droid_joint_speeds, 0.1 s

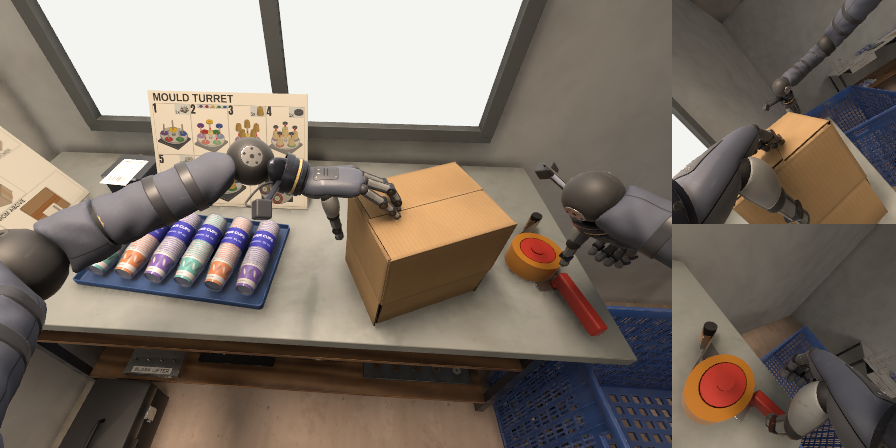R joints 69 61 -77 96 41 -98 104, 546 -453 901, -1 -7 -100, 32 -95 6, 54, tips 15 12 124, 21 81 125, 4 81 125, -12 82 122, -28 84 109. L joints 69 35 -72 93 118 -43 -47, 525 -26 990, 0 -49 -87, -10 87 -49, 96, tips 15 10 124, 21 -100 126, 4 -104 125, -12 -105 121, -28 -102 103. Torso joints 678. Base. Head 4 46. Camera 129 4 1391, 70 4 -72, 6 -100 0

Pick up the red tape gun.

[-0.23, -0.09, 0.02, -0.27, 0.01, 0.09, 0.38, 0.44, 0.000, 0.000, 0.000, 0.000, 0.000, 0.000, 0.000, 0.000, 0.000, 0.000, 0.000, 0.000, 0.000, 0.000, 0.000, 0.00, 0.01, 0.00, 0.01, 0.00, 0.00, 0.00, 0.14, 0.000, 0.000, 0.000, 0.000, 0.000, 0.000, 0.000, 0.000, 0.000, 0.000, 0.000, 0.000, 0.000, 0.000, 0.000, 0.000, 0.000, 0.000, 0.00, 0.00, 0.00]
